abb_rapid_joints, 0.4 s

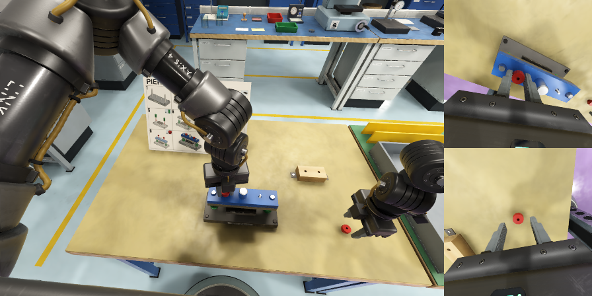R joints 98 60 -124 132 -67 -15 -113, 354 -373 53, 1 0 -100, -100 0 -1, 50. L joints 117 -7 -126 117 -44 8 -140, 394 16 130, 0 0 -100, 20 -98 0, 25. Torso joints 786. Base. Camera 128 5 629, 66 5 -75, 8 -100 0
T_ROB_R: MoveAbsJ [97.6,59.9,-123.6,131.7,-66.6,-14.8,-112.5], vmax, fine, tool0;
T_ROB_R: g_MoveTo 49.9;
T_ROB_L: MoveAbsJ [116.9,-6.6,-125.8,116.6,-44.4,8.4,-140.3], vmax, fine, tool0;
T_ROB_L: g_MoveTo 24.8;
Set_torso [786.3];
Set_base [0.0,0.0,0.0];

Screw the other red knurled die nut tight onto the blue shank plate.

T_ROB_R: MoveAbsJ [93.3,59.0,-123.8,128.9,-63.8,-17.7,-114.9], vmax, fine, tool0;
T_ROB_L: MoveAbsJ [116.8,-6.6,-125.9,116.6,-44.4,8.4,-140.9], vmax, fine, tool0;
T_ROB_L: g_MoveTo 37.8;
